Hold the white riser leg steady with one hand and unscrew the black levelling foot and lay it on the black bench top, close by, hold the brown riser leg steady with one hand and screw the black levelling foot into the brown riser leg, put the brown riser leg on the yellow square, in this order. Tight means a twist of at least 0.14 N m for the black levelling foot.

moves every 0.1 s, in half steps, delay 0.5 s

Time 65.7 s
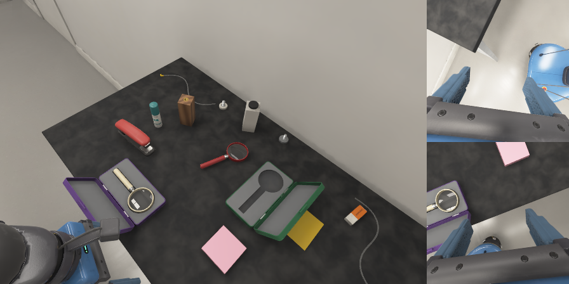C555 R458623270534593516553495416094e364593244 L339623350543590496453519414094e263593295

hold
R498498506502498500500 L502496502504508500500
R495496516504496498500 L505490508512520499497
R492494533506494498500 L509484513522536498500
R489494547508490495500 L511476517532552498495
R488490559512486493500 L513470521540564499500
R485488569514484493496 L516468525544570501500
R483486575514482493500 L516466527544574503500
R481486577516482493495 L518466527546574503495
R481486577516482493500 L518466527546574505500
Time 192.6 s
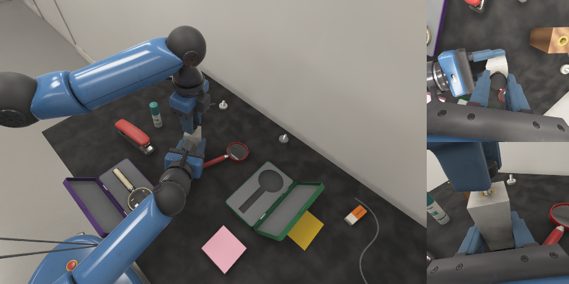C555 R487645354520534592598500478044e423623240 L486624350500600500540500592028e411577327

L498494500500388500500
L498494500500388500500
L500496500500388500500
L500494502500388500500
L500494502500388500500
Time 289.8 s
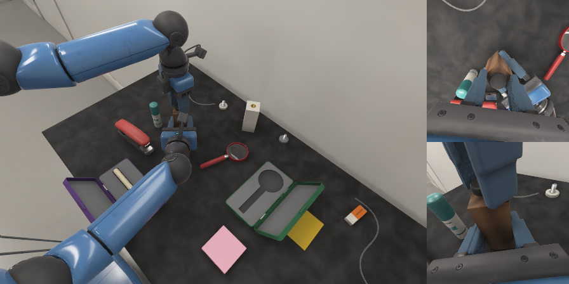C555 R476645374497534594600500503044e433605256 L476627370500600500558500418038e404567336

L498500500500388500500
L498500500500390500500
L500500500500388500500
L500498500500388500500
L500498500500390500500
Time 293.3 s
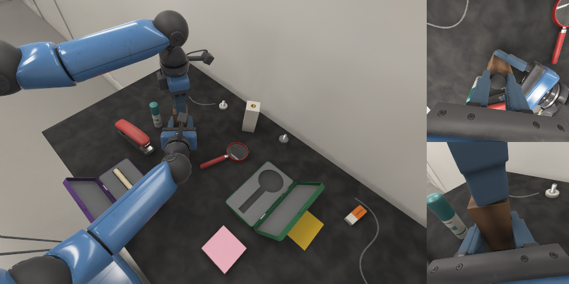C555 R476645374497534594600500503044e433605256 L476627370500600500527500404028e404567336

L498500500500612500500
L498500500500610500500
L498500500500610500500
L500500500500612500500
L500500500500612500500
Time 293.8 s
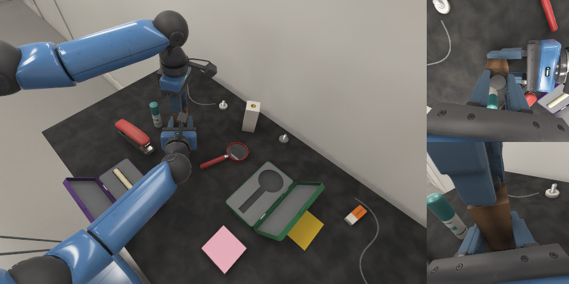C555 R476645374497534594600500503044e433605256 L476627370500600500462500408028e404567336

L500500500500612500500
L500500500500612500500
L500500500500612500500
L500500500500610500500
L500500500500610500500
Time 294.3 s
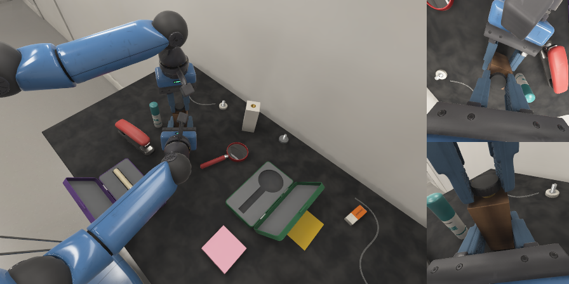C555 R476645374497534594600500503044e433605256 L476627370500600500401500488028e404567336

L500500500500612500500
L500500500500612500500
L500500500500612500500
L500500500500612500500
L500500500500610500500
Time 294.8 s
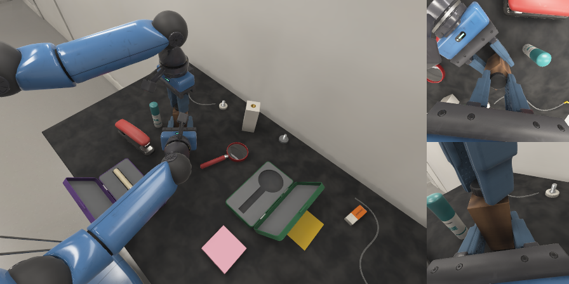C555 R476645374497534594600500503044e433605256 L476627370500600500441500581028e404567336

L500500500500610500500
L500500500500612500500
L500500500500612500500
L500500500500612500500
L500500500500612500500
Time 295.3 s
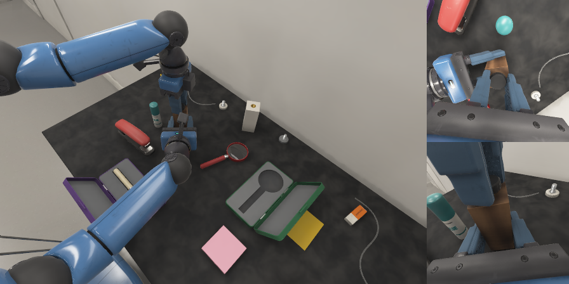C555 R476645374497534594600501503044e433605256 L476627370500600499542501591028e404567336

L500500500500612498500
L498500500500610498500
L498500500500610500500
L500500500500586500500
L500500500500542500500
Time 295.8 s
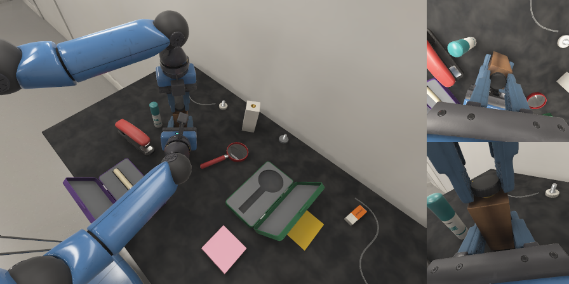C555 R476645374497534594600501503044e433605256 L476627370499600499600501507028e405566336

hold
hold
L500500500500500500515
L500500500500500500510
hold
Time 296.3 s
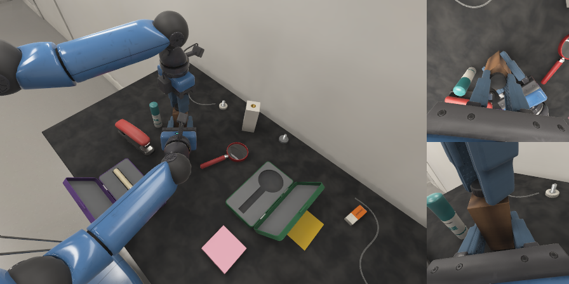C555 R476645374497534594600500503044e433605256 L476627370500600499562500421028e404567336

hold
hold
hold
L498500498500492500500
L498500498502452500500
L500500500502412500500
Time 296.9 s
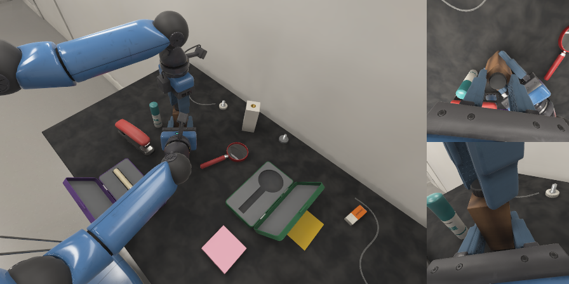C555 R476645374497534594600500503044e433605256 L476627370500600499558500418043e404566336

L502498500500394500500
L500498500500390500500
L500498500500388500500
L500500500500388500500
L500500500500388500500
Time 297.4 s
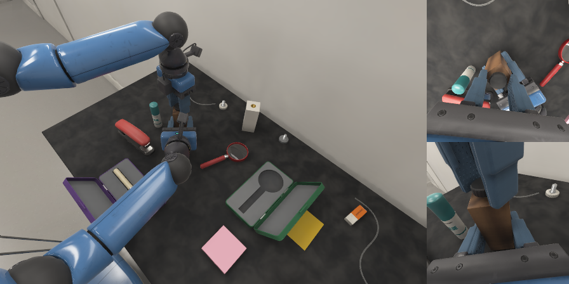C555 R476645374497534594600500503044e433605256 L476628370500600500576500435038e404567336

L500500500500388500500
L500500500500388500500
L500498500500388500500
L500498500500390500500
L498500500500390502500
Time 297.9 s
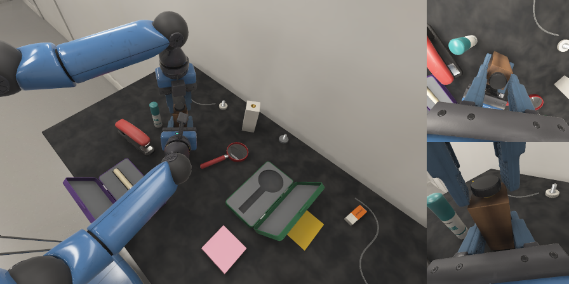C555 R476645374497534594600500503044e433605256 L476628370500600500594500534038e404567336

L498500500500388502500
L500498498500388500500
L500500498500390500500
L500500500500390500500
L500498500500388500500
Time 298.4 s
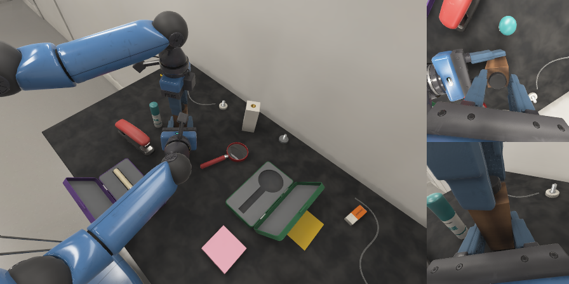C555 R476645374497534594600500503044e433605256 L476628370500600500516500599038e404567336

L500498500500388500500
L500500500500390500500
L500500500502390500500
L500500500502388500500
L500500500500388500500
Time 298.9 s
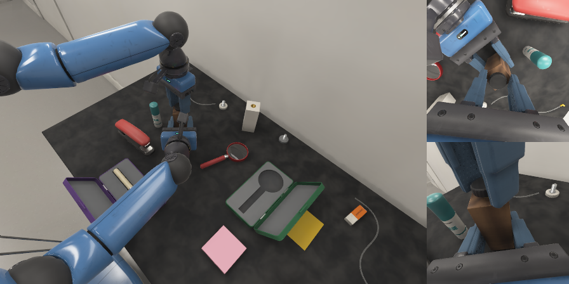C555 R476645374497534594600500503044e433605256 L476627370500600500422500562038e404567336

L500500500500390500500
L500498500500390500500
L500498500500388500500
L500498500500388500500
L500500498500390500500
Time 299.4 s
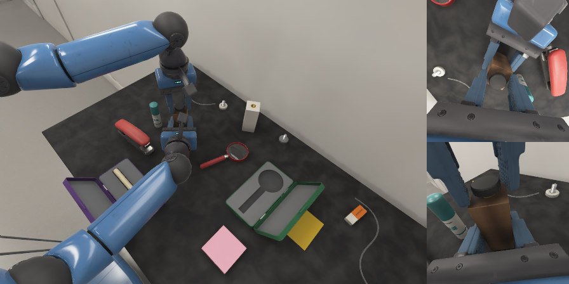C555 R476645374497534594600500503044e433605256 L476628370500600500408500462038e404567336

L500500500500396500462
L498500500500436500500
L500500500500478500500
L500500500
L500498500
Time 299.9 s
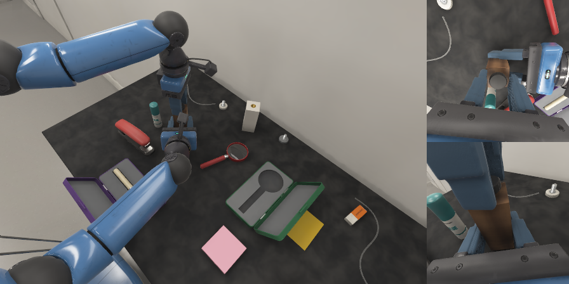C555 R476645374497534594600500503044e433605256 L476627370500600500488500401038e404567336

hold
L500498500502508500500
L500498500502548500500
L500498500500590500500
L500498500500608500500
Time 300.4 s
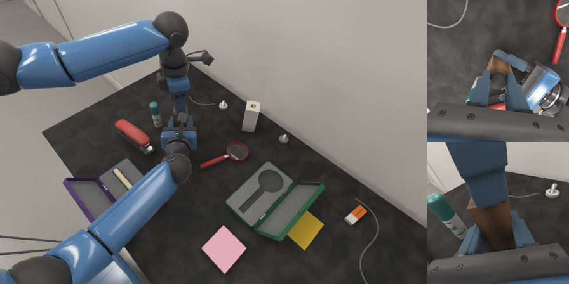C555 R476645374497534594600500503044e433605256 L476628370500600499527499404029e404567336

L500498500500610500500
L500498500500610500500
L500498500500610500500
L500498500500612500500
L500498500500612500500
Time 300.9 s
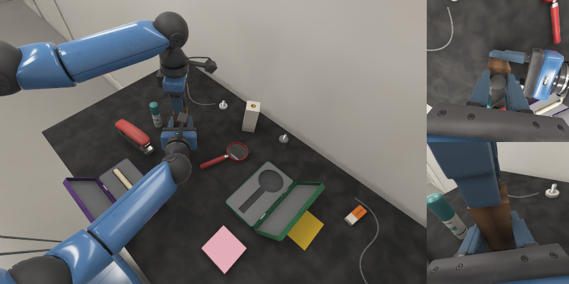C555 R476645374497534594600500503044e433605256 L476628370499600500482500402028e404567336

L498498500500610500500
L498498500500612500500
L500498500500612500500
L500498500500612500500
L500498500500612500500
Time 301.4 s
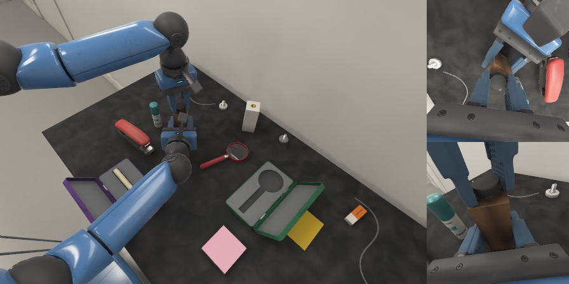C555 R476645374497534594600500503044e433605256 L476628370499600500405499468028e404567336

L500498500500610500500
L498498500500610500500
L498498500500612500500
L498498500500612500500
L500498500500612500500
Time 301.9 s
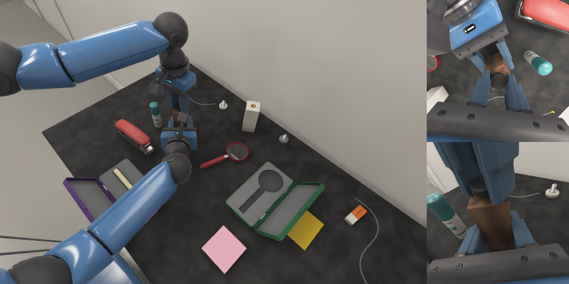C555 R476645374497534594600500503044e433605256 L476628370500600500426500567028e404567336

L500498500500612500500
L500498500502612500500
L500498500502610500500
L498498500500610500500
L498498500500612500500
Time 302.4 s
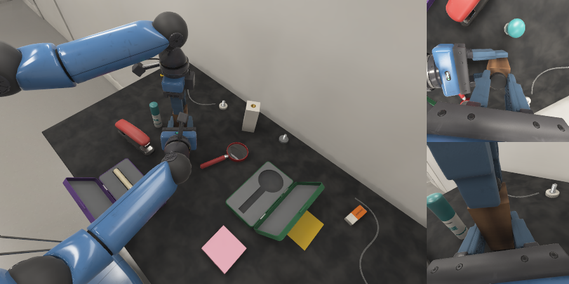C555 R476645374497534594600500503044e433605256 L476628370500600499522501598028e404567336

L500498500500612500500
L500498500502612500500
L500498500502612500500
L500498500500610500500
L500498500500602500500
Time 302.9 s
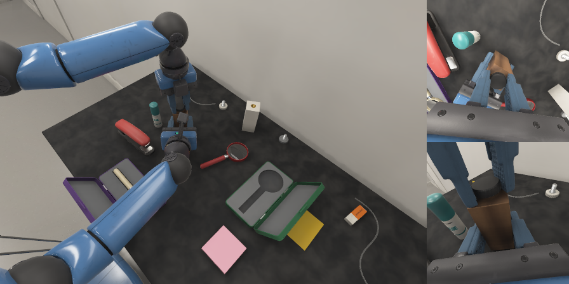C555 R476645374497534594600500503044e433605256 L476628370500600499596500529028e404567336

L498498500500564500500
L498498500500524500500
hold
hold
L500498500
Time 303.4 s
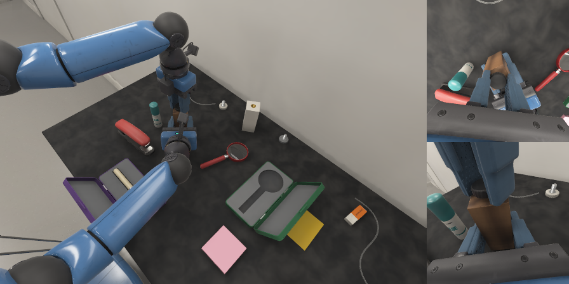C555 R476645374497534594600501503044e433605256 L476628370500600499572500431028e404567336

hold
L500498500502500500515
L500498500502500500510
hold
hold
L500500498500474500500
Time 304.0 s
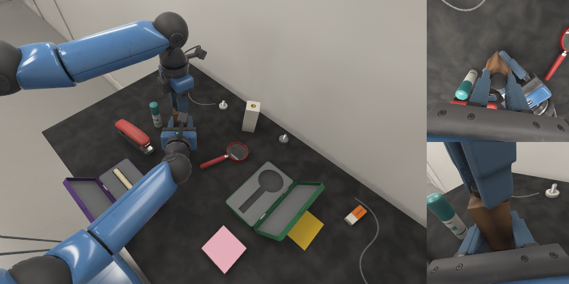C555 R476645374497534594600500503044e433605256 L476628370500600499558500418028e404567336

L500500498500430500500
L500500500500400500500
L498500500500390500500
L498500500500388500500
L500500500500388500500
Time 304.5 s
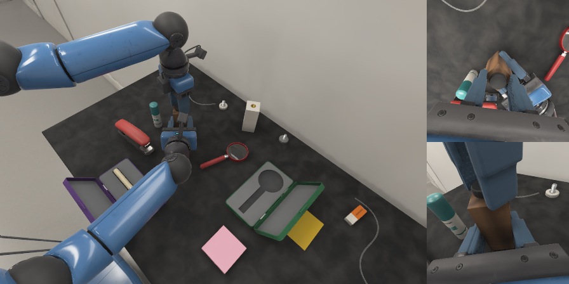C555 R476645374497534594600500503044e433605256 L476628370500600500560500420038e404567336

L500498500500388500500
L500498500500388500500
L500500500500390502500
L500500500500390502500
L500498498500388500500
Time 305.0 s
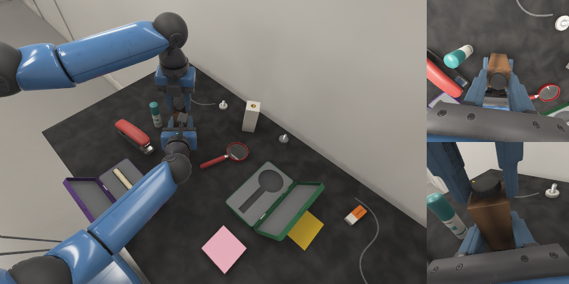C555 R476645374497534594600500503044e433605256 L476628370500600500600500503038e404567336

L498500498500388500500
L500500500500390500500
L500498500500390500500
L500498500500388500500
L500500500500388500500
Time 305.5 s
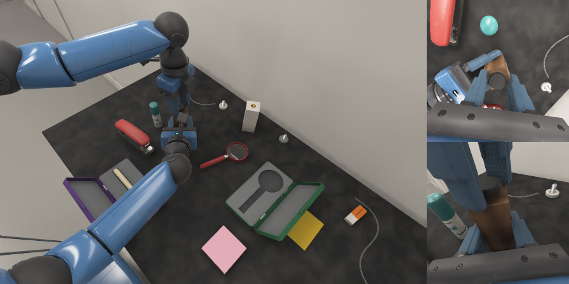C555 R476645374497534594600500503044e433605256 L476628370499600500546500589038e405566336

L500500500500390500500
L500500500500390500500
L500500500500388500500
L500498500500388500500
L500498500500390502500
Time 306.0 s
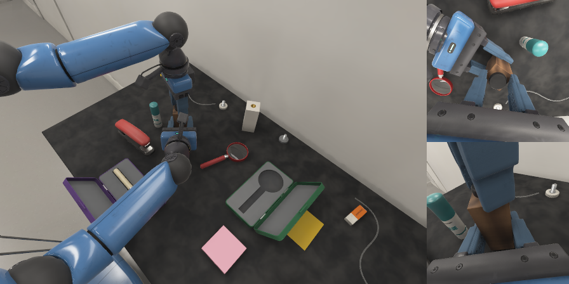C555 R476645374497534594600500503044e433605256 L476628370500600500445500583038e404567336

L500500500500388502500
L500500498500388500500
L498500498502390500500
L498500500502390500500
L500500500500388500500
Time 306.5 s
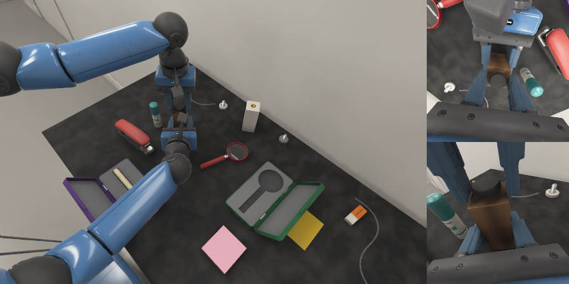C555 R476645374497534594600500503044e433605256 L476628370500600500400500493038e404567336

L500498500500388500500
L500498500500390500500
L500500500500416500462
L500500500500460500500
hold
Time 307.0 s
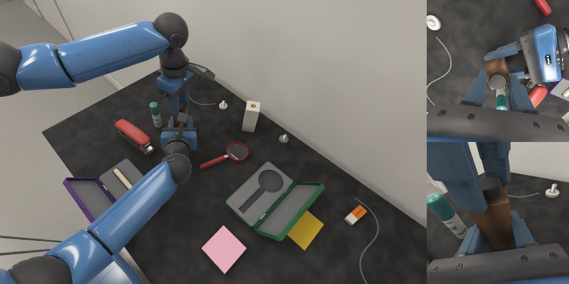C555 R476645374497534594600500503044e433605256 L476628370499600500458500409038e404567336

hold
L500500500500500500500
hold
L500500500500526500500
L500500500500570500500
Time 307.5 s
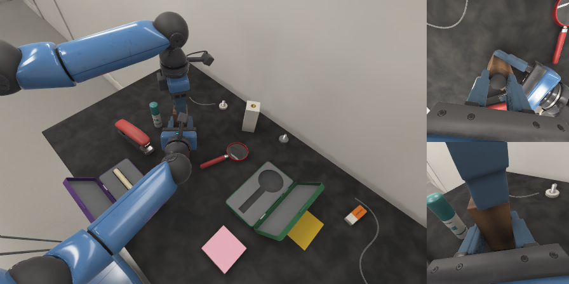C555 R476645374497534594600500503044e433605256 L476628370500600499527500404029e404567336

L500500500500600500500
L500500500500610500500
L500500500500612500500
L498500500500612500500
L498500500500610500500
L500500500500610500500
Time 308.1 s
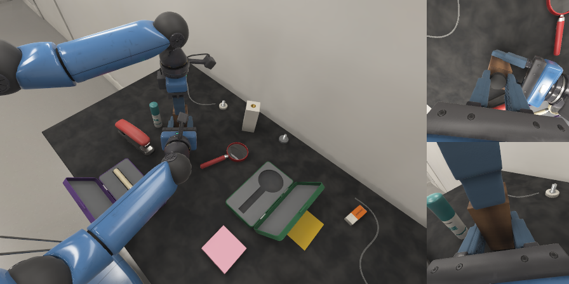C555 R476645374497534594600500503044e433605256 L476628370499600499502499400028e404566336

L500500500500612500500
L500500500500612500500
L500500500500612500500
L500500500500610500500
L500500500500612500500
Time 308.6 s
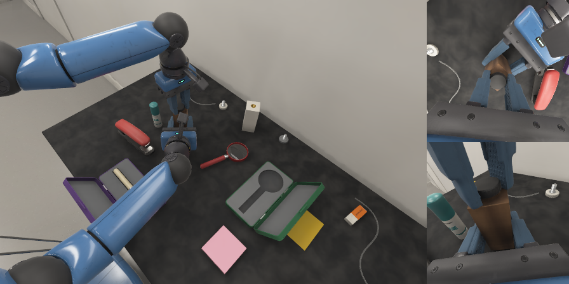C555 R476645374497534594600500503044e433605256 L476628370500600500414500449028e404567336

L500500500500612500500
L500500500500612500500
L500500500500612500500
L500500500500610500500
L500500500500610500500
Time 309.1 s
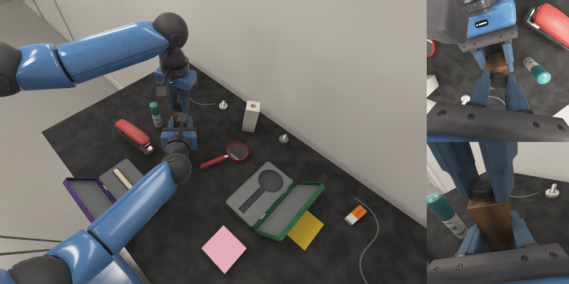C555 R476645374497534594600500503044e433605256 L476628370500600500413500549028e404567336

L500498500500612500500
L500500500500612500500
L500500500500612500500
L498498500500612500500
L498498500500610500500
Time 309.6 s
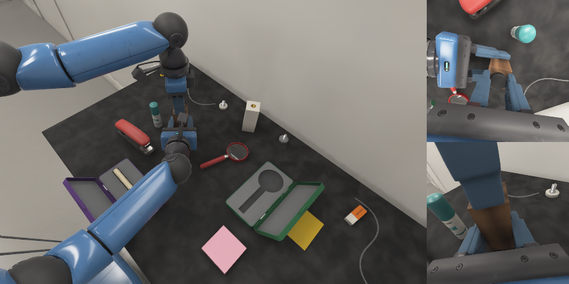C555 R476645374497534594600500503044e433605256 L476628370500600500501500600028e404567336

L500500500500610500500
L500498500502612500500
L500498500502612500500
L500500500500612500500
L500498500500612500500
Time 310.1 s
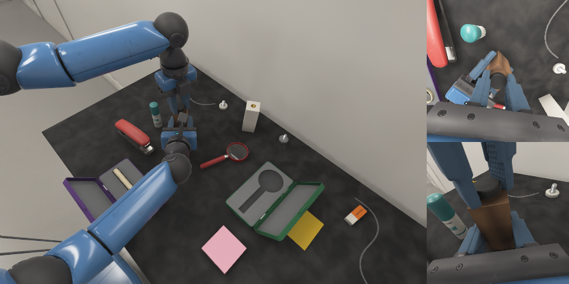C555 R476645374497534594600500503044e433605256 L476628370500600499588501548028e404567336

L500498500500586500500
L498498500500540500500
L498498500500510500500
hold
hold
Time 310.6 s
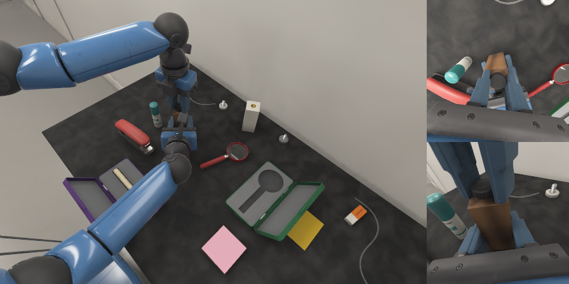C555 R476645374497534594600500503044e433605256 L476628370499600500585500447028e404567336

hold
hold
hold
hold
L498496500500500500515
L498496500500500500510
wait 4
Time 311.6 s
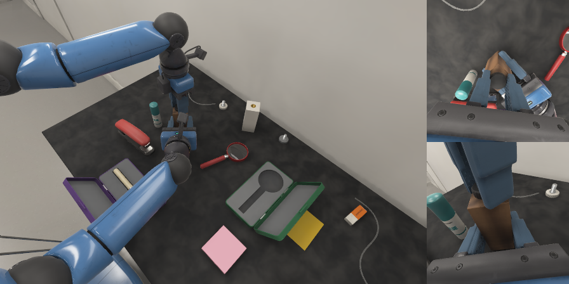C555 R476645374497534594600500503044e433605256 L476628370500600499558500418028e404567336

L500500498502474500500
L500500498502430500500
L500500500500400500500
L500500500500390500500
L500500500500388500500
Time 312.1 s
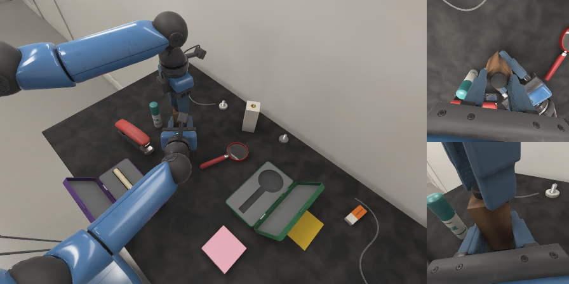C555 R476645374497534594600500503044e433605256 L476628370500600499558500418038e404567336

L500500500500388500500
L500498500500390500500
L500498500500390500500
L500500498500388500500
L500500498500388500500
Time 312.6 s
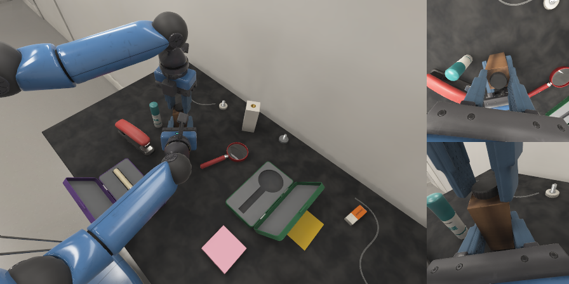C555 R476645374497534594600500503044e433605256 L476628370500600500596500472038e404567336

L500500500500388500500
L500500500500390500500
L500500500500390500500
L500498500500388500500
L500498500500388500500
